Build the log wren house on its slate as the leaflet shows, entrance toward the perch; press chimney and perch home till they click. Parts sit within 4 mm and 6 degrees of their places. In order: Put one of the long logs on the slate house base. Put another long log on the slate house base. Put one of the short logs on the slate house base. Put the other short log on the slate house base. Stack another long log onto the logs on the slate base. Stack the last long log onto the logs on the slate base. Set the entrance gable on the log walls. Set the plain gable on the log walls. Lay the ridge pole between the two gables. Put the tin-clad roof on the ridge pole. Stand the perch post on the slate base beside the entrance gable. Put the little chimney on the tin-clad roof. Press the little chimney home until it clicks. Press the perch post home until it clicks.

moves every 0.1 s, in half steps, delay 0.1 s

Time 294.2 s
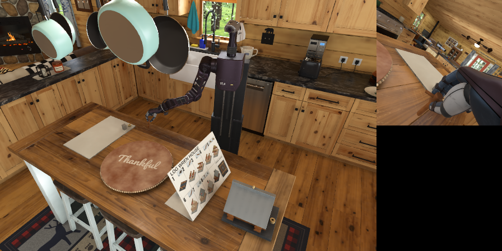C535 R428746621460591489409460507010t512528605i520551605m505551605r492535549l482534545e512723671

B499540494
B499545493
B499549493
B499554494
B500557493
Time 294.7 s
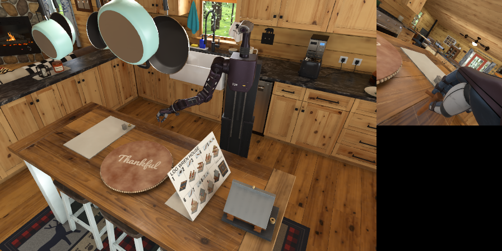C535 R451746619459591489409460509010t512528605i520551605m505551605r492535549l482534545e536723665

B499561491
B498564490
B498568489
B498570489
Ri500497499 B497572489
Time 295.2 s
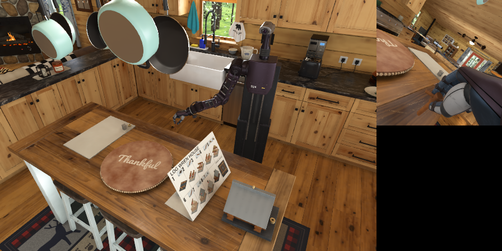C535 R483745611459591491409460512010t512528605i520551605m505551605r492535549l482534545e570723654

B497573489
B498575489
B498575489
B498575489
B498574489
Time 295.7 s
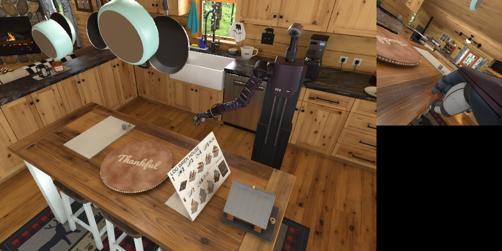C535 R520745603458591493410460516010t513529605i521551605m505551605r492535549l482534545e609723642

B499574489
B499573489
B498571489
B498570489
B498567490
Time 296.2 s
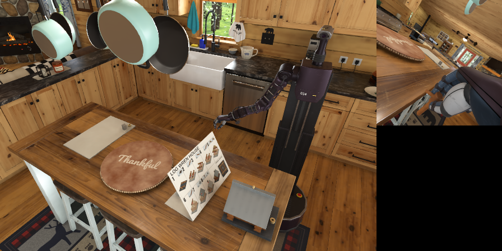C535 R555746594458591495410460520010t513529605i521551605m505551605r492535549l482534545e645723629

B498564491
B498561491
B499558491
B499554492
B498550493
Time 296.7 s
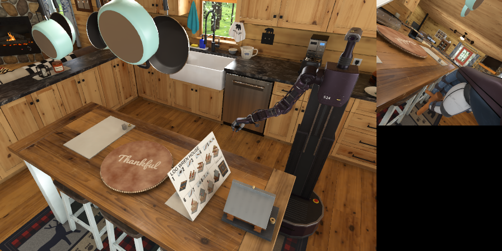C535 R584746585458591496411460523010t513529605i521551605m505551605r492535549l482534545e676723617

B498544494
B499540494
B499535494
B499530495
B500525496
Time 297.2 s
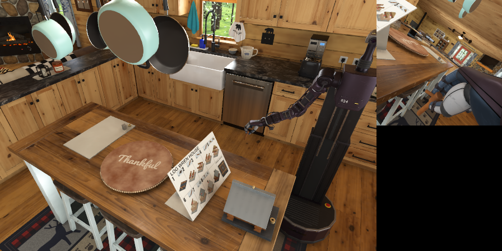C535 R602745578458591498412460524010t513529605i521551605m505551605r492535549l482534545e692723611

B500519497
B499514498
B499507499
B501503500
B503503500
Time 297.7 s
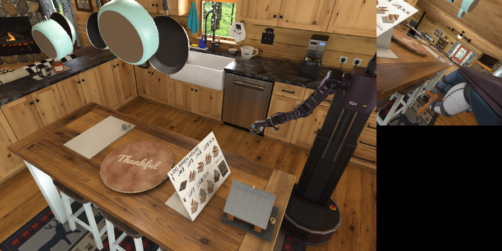C535 R609745578458591497412460525010t513529605i521551605m505551605r492535549l482534545e701723609

B507507499
B511511497
B516516496
B520520495
B524523495
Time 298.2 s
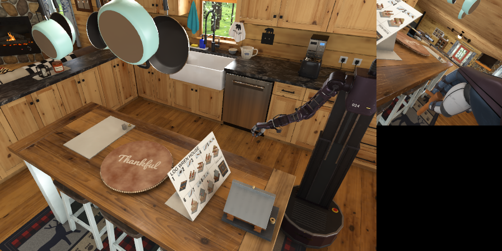C535 R611745569458591498412460526010t513529605i521551605m505551605r492535549l482534545e704723600

B528527494
B531531493
B534534492
B538537491
B540540490
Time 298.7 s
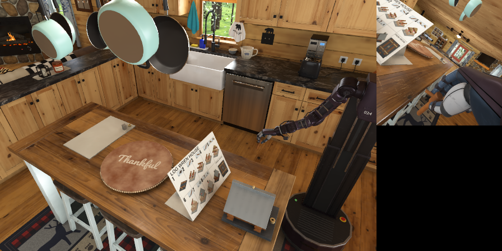C535 R617745550458591499413460529010t513529605i521551605m505551605r492535549l482534545e710723578

Rt500508497m500495498 B543543490
B546546490
B548547489
B551548490
B553550490
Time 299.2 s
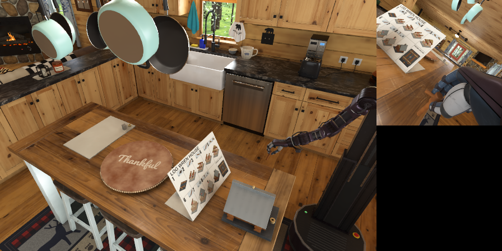C535 R626745519458591501414459532010t512528605i521551605m506551605r492535549l482534545e719722548

B553551488
B552551487
B552551487
B553552486
B553552487
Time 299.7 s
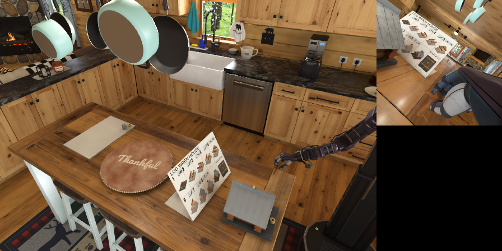C535 R629747490459591502415461536010t512528605i521551605m506551605r492535549l482534545e729723510

B552552488
B550550489
B550550489
B548547489
B546545489
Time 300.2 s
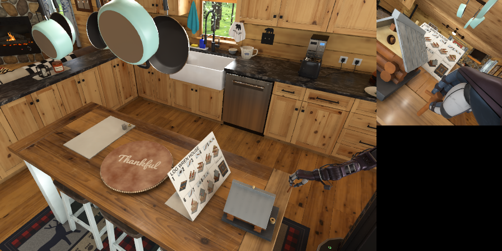C535 R637746458458591504417460540010t512528605i521551605m506551605r492535549l482534545e736722475

B545543489
B542541490
B539538491
B535535492
B532532493
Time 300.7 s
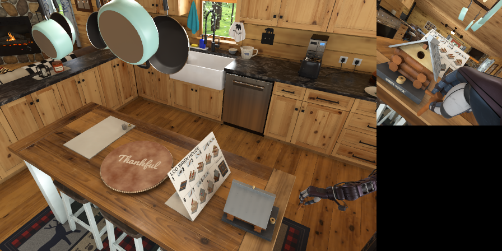C535 R640746432459591506419460543010t512528605i521551605m506551605r492535549l482534545e740722446

B528529494
B525525494
B522521495
B517516496
B512512497
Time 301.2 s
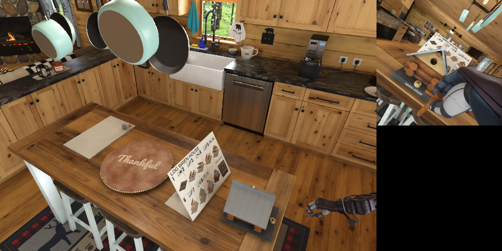C535 R641746417459591507420460544010t512528605i521551605m506551605r492535549l482534545e742722429

B508509498
B505505499
hold
hold
hold
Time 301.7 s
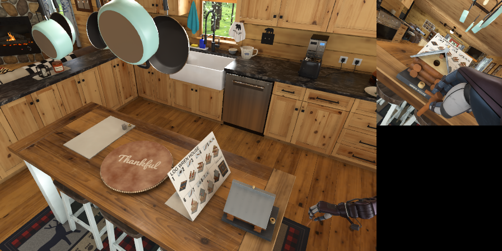C535 R642746414459591507420460545010t512528605i521551605m506551605r492535549l482534545e742722426

hold
Rt502508498i499497500
hold
hold
hold
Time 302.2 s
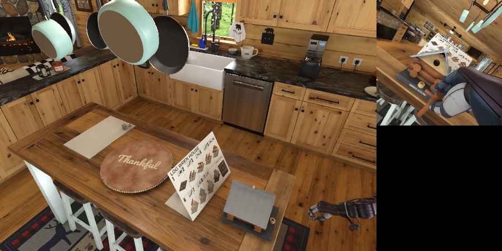C535 R642746414459591507420460545010t513528605i521551606m506550605r492535549l482534545e742723426

R466506506501500498500
R431512516499502497500
R401514522500502496500
R389514525501502494500
R386512526501502494500t499508498
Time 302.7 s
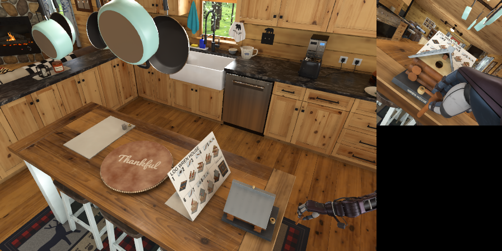C535 R625749419462592507419463545010t514528605i521551606m506550605r492535549l482534545e726720424

R395510526e395464488
R417510527
R436510527500502500500
R459506521
R477502511500500500500
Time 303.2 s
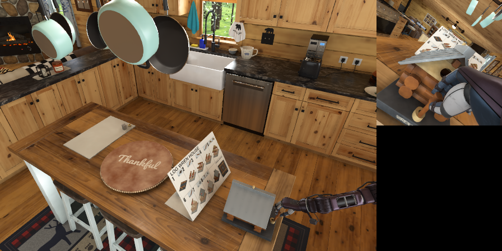C535 R605752425464593508419465547010t513528605i521551606m506550605r492535549l482534545e707713421

R491502505m499497499
Rt501507498r500500501
Rl500500501
hold
hold
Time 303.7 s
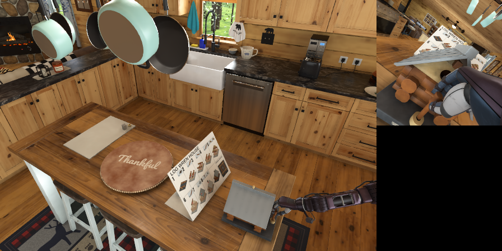C535 R603752426464593507419465547010t513528605i521551606m505551605r492535550l482534546e705712421

hold
R500506500499498502500
R499512502
R499510502499498502500t500507498
hold
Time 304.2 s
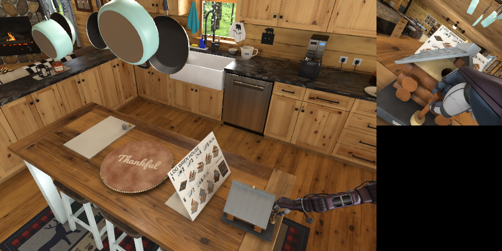C535 R603754426463593506419464546010t513528605i521552606m505551606r492535550l482534546e705712421

Ri499496498
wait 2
Rt500508498l500500499
Rm500496498
R504496497
R506492496r500500499
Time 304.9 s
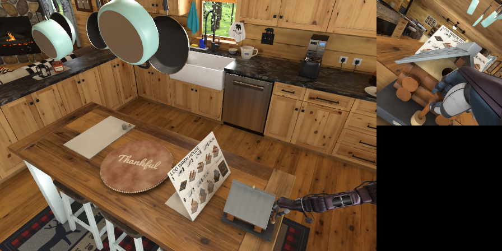C535 R603754426463593506419464546010t512528605i520552605m505551605r492535550l482534545e705712421

hold
hold
R503498499
hold
hold
R501502498
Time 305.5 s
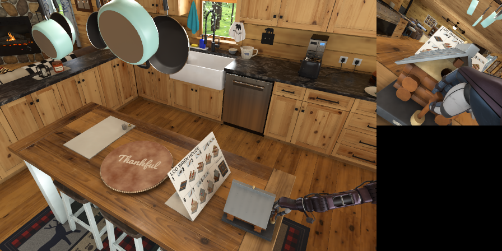C535 R604753426463593506419464546010t512528605i520551605m505551605r492535549l482534545e706713421

R501506498
R501510498
R501510498
hold
hold
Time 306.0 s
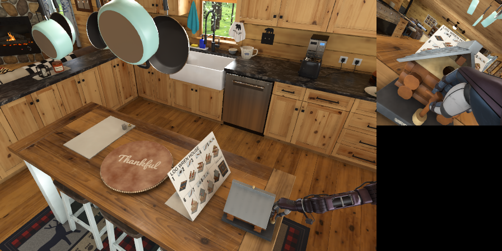C535 R603755426463593506419464546010t512529605i520552605m505551605r492535549l482534545e706713420

R503500499
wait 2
Rt500504499i500498499m500498499
Rt500499500i500499500m500499500
Rt500498500i500502500m500502500
Rt500496500i500504500m500504500
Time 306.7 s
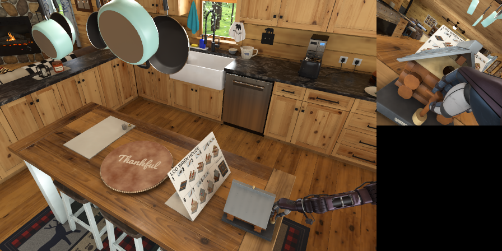C535 R603755426463593506419464546012t512527605i521553606m505552606r492535549l482534545e706713420

Rt500491500i500508500m500508500r500500501l500500501
Rt500493500i499507500m500507500l500500502
Ri499502500m500503500r500500502l500500503
Rt500499500
Rr500500502
Rl500500501
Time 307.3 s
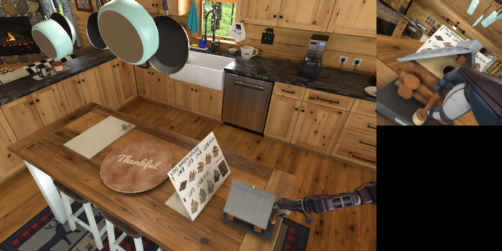C535 R603756426463593506419464546026t512520605i520558605m505559605r492535552l481534548e706713420

Rm501500500r500500502l500500501
hold
Rr500499503l501499502
Rt500507500i500495500m500494500
hold
Ri500494500m500494500
Rt500506500i500494500m500494500
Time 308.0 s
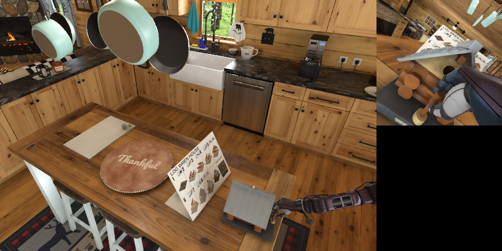C535 R603756426463593506419464546014t512526605i520554606m505553606r492534555l482533550e706713420

Rt500506500i500494500m500494500
Rt500502499i500498499m500499499
Rt501507497i499497498m500497498r500500499l500500499
Rt501508497r500500497l500500498
Ri499496499
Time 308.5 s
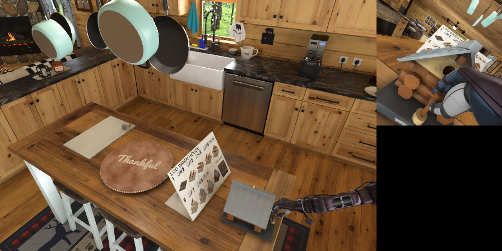C535 R603756426463593506419464546011t512527605i520551605m506551605r492534555l482533550e706713420

Rl501500498
Rr500500498l501500498
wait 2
R503498499500492500500m499496499r500501498l500501499
R503498499500486500500
hold
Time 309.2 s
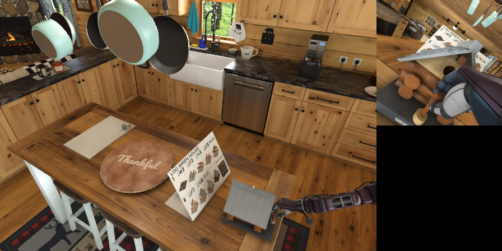C535 R604756426463593505417464543011t512527605i520551605m505551606r492535551l483533546e706712422

hold
hold
Rt500506499i500497499m500498499l500500499
Rt500502500i500499500m500499500
Rt500499500i500501500m500501500l500500501
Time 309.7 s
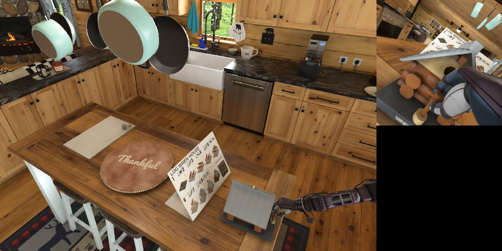C535 R604756426462593504416464541011t512527605i520551605m505550606r492535550l482534545e706712423

Rt500497500i500504500m500503500l500500501
Rt500495500i500505500m500505500
Rt500493500i500507500m500508500r500499502l500500501
Rt500496500i500504500m500506500r500498503l500499502
hold
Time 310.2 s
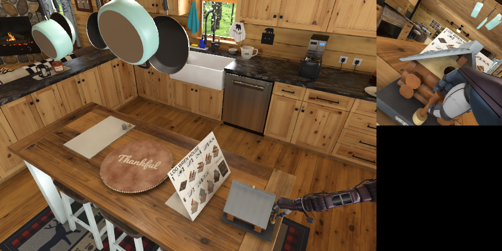C535 R604756426462593504416464541023t512521605i520558606m505557606r492534551l482534547e706712423

Rr500499502l500499502
Rr500500502
Rm500499500l500500501
Rl500500501
Rr499501502
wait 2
R503492499501500503500
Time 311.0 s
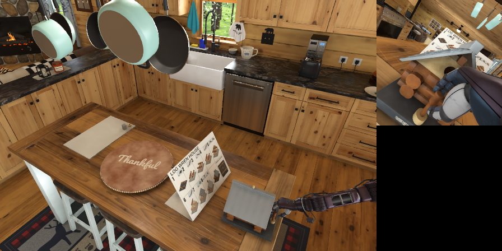C535 R604756426462593504416464541025t512520605i520558606m505558606r491534556l482533550e706712423

R508484497504498506500
R520476490506498507500
R535472481504500506500
R557468469502500505500
R573470462504498502500
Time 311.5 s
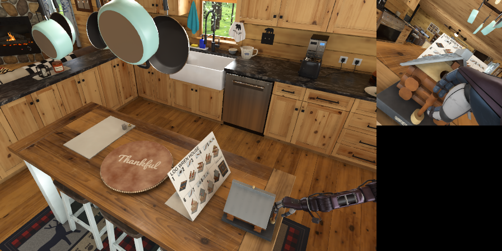C535 R610750423458591506417459539025t512520605i520558606m505558606r491534556l482533550e714716425

R570474469508492497500e553510527
R556478480515486492500e532492540
R537482493523480489500
R524484500527476486500
R521484503527476484500
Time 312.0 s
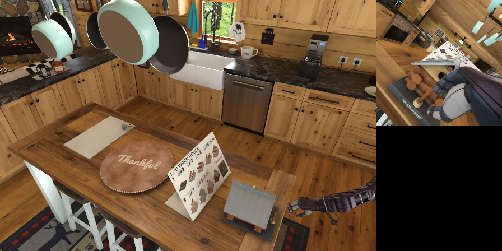C535 R622745419462591513412460525025t512520605i520558606m505558606r491534556l482533550e723716431

R521484503527476486500
R522484501528474487500
R522484501528474487500
R523484502529474485500
R522484504527476484500
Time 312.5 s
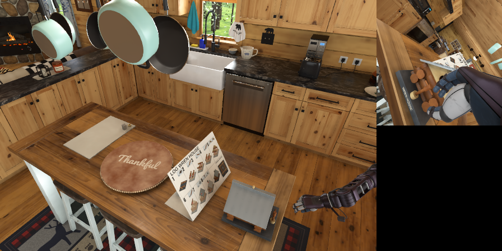C535 R627741421468591528405468496025t512520605i520558606m505558606r491534556l482533550e722707443

R521486503527476486500
R519486502526476488500
R517488501523480489500
R513490500518486491500
R507494499509492495500
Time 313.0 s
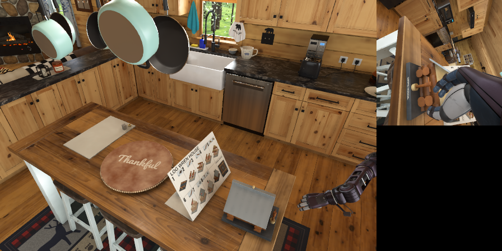C535 R632738423472586542406483471025t512520605i520558606m505558606r491534556l482533550e720696452

hold
hold
hold
B499499500
B497495501
B493490502
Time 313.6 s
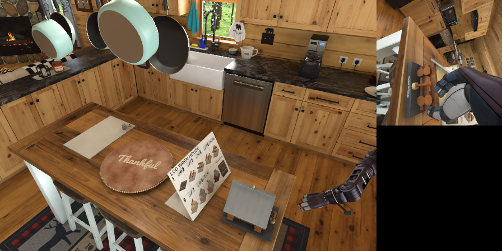C535 R632737423471586543406484469025t512520605i520558606m505558606r491534556l482533550e719695454

B489485503
B486480504
B483476506
B479471507
B476466507
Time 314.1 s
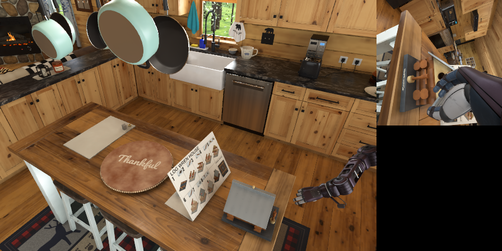C535 R629737434471586542407484468025t512520605i520558606m505558606r491534556l482533550e715695466

B474462508
R502500501 B471458509
B468455510
B466452510
B464448511
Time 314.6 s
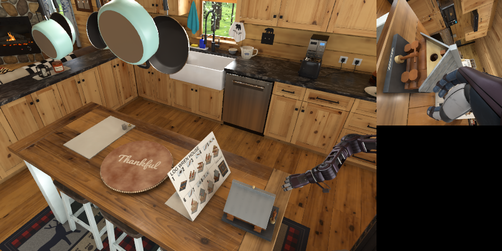C535 R621737456469586541408484464025t512520605i520558606m505558606r491534556l482533550e706695491

B462445512
B460443513
B460442512
B459441512
B458440513
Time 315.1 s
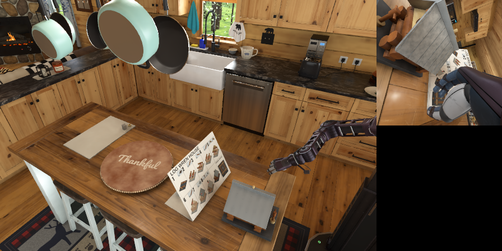C535 R609737485467586540410484460025t512520605i520558606m505558606r491534556l482533550e693695524

B458440514
B458439512
B458437510
B460438515
B461442514
